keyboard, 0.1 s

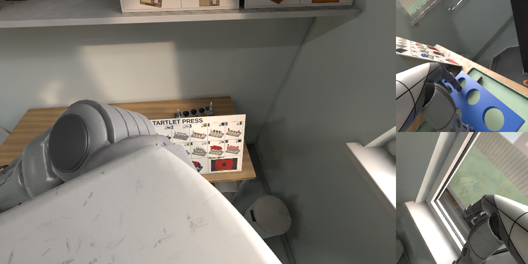R 545 110 -15, 0 100 0, 84 0 54, 104, tips 9 -10 133, 25 112 135, 7 113 135, -11 113 131. L -376 717 376, 0 100 0, -98 0 22, 48, tips 11 -6 134, 18 -92 136, 7 -48 68, -11 -47 60. Base. Head 58 53. Camera 789, 0 80 61, 100 0 0

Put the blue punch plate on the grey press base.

R> w1 L> d9 r5 w21 q1 x15
